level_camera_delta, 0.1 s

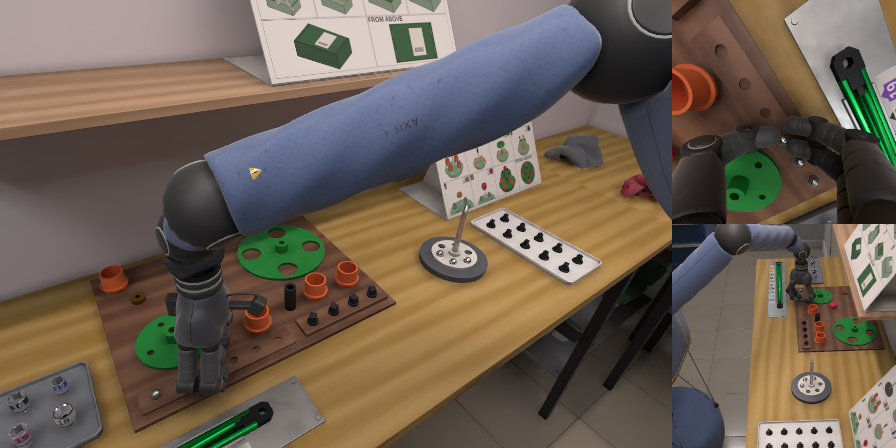R -158 559 412, 0 100 -1, -3 -1 -100, 5, tips 0 -16 159, 15 9 159, -15 14 160. Base. Camera 574, 3 55 83, 100 -6 0

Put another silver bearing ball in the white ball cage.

R502491501500500500497t500501499i500501500m500497499 B500500500
